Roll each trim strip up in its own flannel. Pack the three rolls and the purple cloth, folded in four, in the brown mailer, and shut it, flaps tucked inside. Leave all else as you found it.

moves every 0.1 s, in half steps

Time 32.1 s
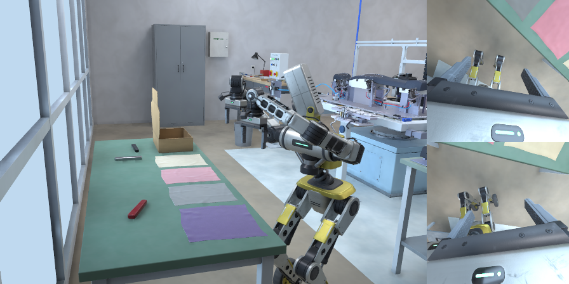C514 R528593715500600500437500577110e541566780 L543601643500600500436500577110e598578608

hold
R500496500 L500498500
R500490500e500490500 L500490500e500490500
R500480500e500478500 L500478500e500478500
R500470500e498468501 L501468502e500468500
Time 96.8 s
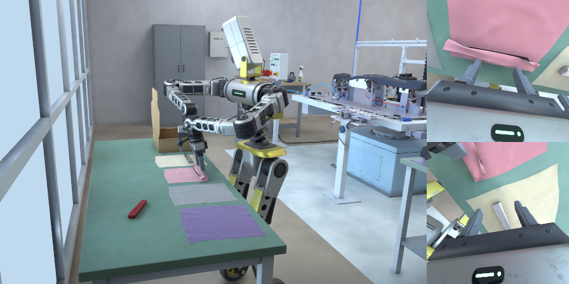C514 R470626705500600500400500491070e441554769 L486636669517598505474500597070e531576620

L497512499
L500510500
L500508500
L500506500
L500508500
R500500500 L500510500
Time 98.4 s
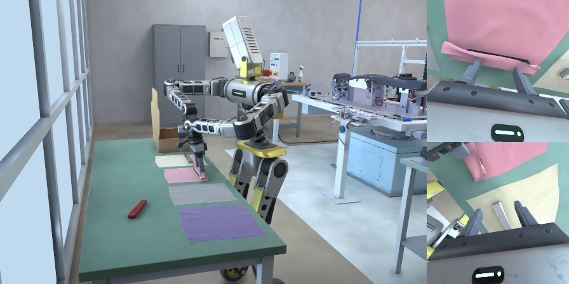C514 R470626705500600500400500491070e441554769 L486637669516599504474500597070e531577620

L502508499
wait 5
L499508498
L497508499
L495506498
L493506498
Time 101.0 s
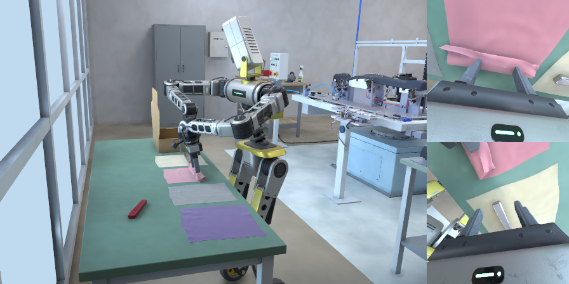C514 R470626705500600500400500491070e442554769 L480637668517598505473500596068e529576622

L491472499499510503500
L489476498501522504493
L485480494501528504500
L484484495501530504493
L482488496502530506500
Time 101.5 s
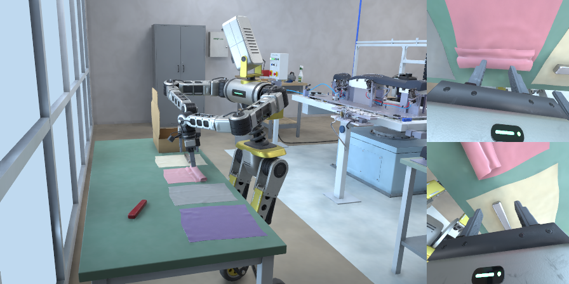C514 R470626705500600500400500491070e441554769 L477631667515599502492499600049e527573622

L479488494504530505493
L478490493504530505500
L477492493502532506493
L477494495502532506500
L477494493501530504493
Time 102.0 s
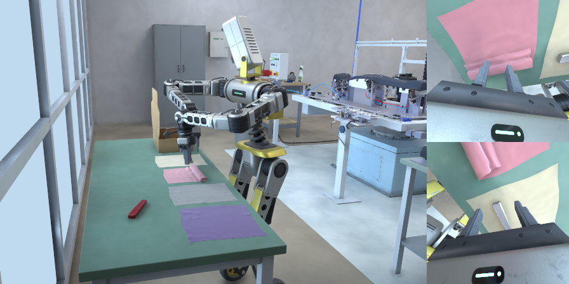C514 R470626705500600500400500491070e441554769 L471628665510599501522497598035e525571623

L477496493502530506500
L477498493504530505500
L477498495504530505500
L477498495501530504500
L479500494501532504500
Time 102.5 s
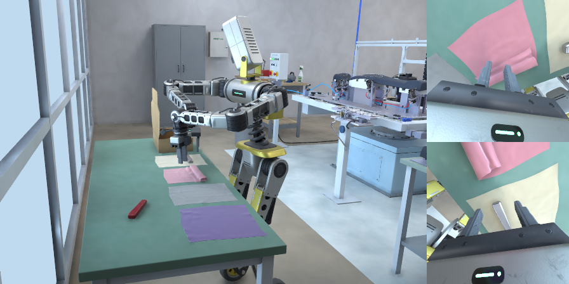C514 R470626705500600500400500491070e441554769 L465627664506600501548496587028e523569625

L479502494501532504500e491490505
L481504494499530504500
L481506494499530504500
L482510496501532502500
L479512494501532502500
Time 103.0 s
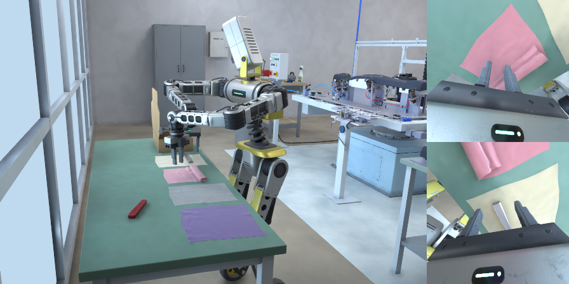C514 R470626705500600500400500491070e441554769 L460628662504600500572497569028e520568627

L479512494499530504500
L481512494499530504500
L482514496501530502500
L480516496501530502500
L480518496501532504500
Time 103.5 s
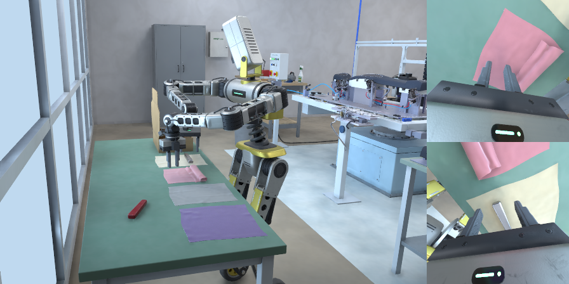C514 R470626705500600500400500491070e441554769 L454632661501600500589499546028e518570630

L481518494499530504500
L485516494499524503500
L490512497501518502500
L494506500501510502500
L497502499
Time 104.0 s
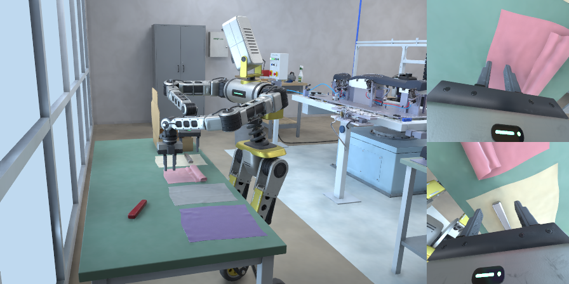C514 R470626705500600500400500491070e441554769 L451636660499600500596501527028e517571632

hold
hold
L497506499
L497512499
L497518497499500498500
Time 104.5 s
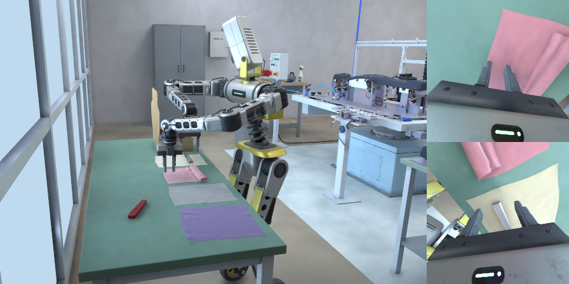C514 R470626705500600500400500491070e441554769 L450638659499600500596501527028e517572632

L494520496
L495518498
L498514501
L500512500
L500510500
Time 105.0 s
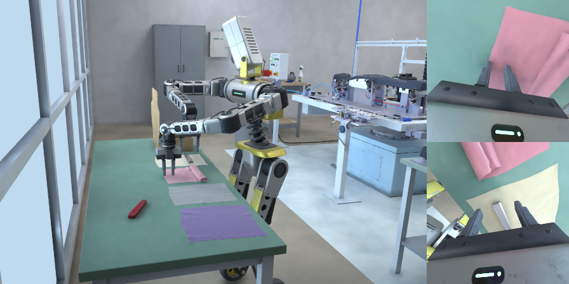C514 R470626705500600500400500491070e441554769 L449642659500600500596500527028e516574634

L500506500
L500504500
hold
L499502498499500498497
hold
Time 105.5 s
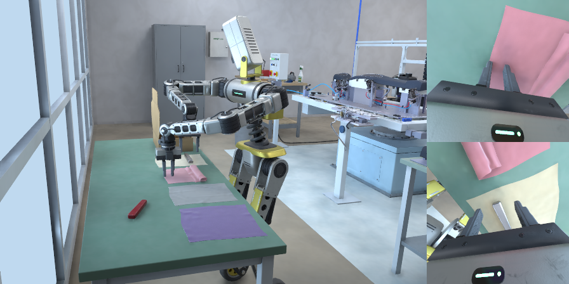C514 R470626705500600500400500491070e441554769 L449642659500600500596500527025e516574634

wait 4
L500506500
L500508500
hold
L502510499502500499500
hold
hold
hold
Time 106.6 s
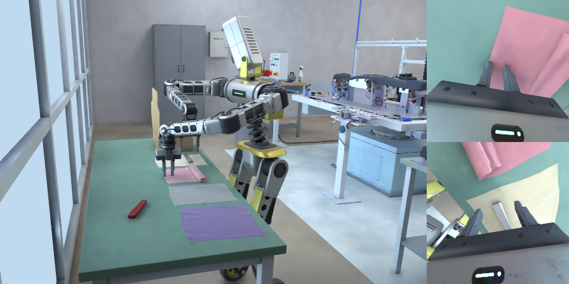C514 R470626705500600500400500491070e441554769 L449642659500600500596500527025e516574634

L502510499499500498493
hold
L502510499500500500493
hold
L502508499499500498496
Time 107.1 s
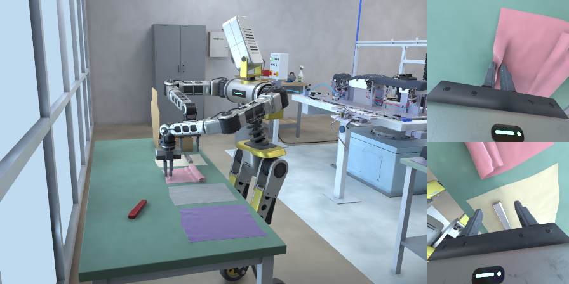C514 R470626705500600500400500491070e441554769 L449642659499600500596501527007e516574634

L502510499
L502510499501500497497
hold
L502510499500500500500
hold
